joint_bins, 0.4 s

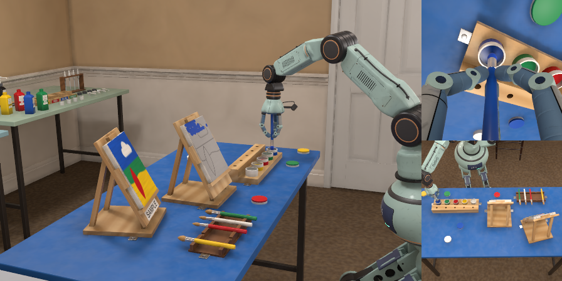R joints 44 37 72 12 66 -119, 423 -394 107, 2 7 -100, 34 94 8, 10, tips 0 -13 145, 11 6 145, -11 6 145. Torso joints 177. Base. Camera 427 1634 608, 12 -96 -25, -99 -12 -1

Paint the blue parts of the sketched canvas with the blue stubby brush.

128 123 126 125 135 130 20 128 144 119 109 117 114 147 116 113 128 128 128 128
